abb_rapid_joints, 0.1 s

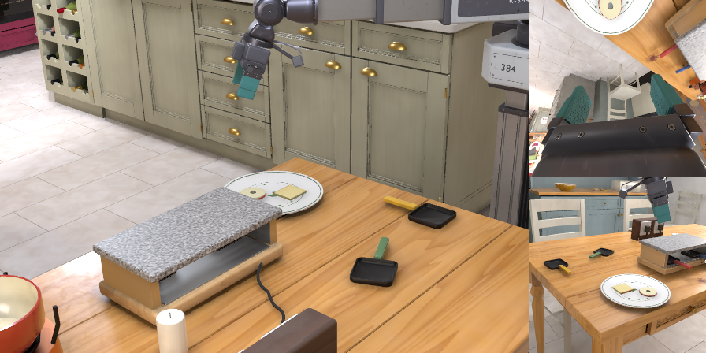R joints 43 128 113 2 -70 -4, 567 -479 1045, 27 -22 -94, 64 77 0, 94. Torso joints 746. Base. Camera 1756 731 1568, -66 -64 -41, -68 73 -4
MoveAbsJ [43.2,127.6,112.7,1.6,-69.6,-3.7], vmax, fine, tool0;
g_MoveTo 94.0;
Set_torso [746.5];
Set_base [0.0,0.0,0.0];

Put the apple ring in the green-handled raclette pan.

Set_torso [731.4];
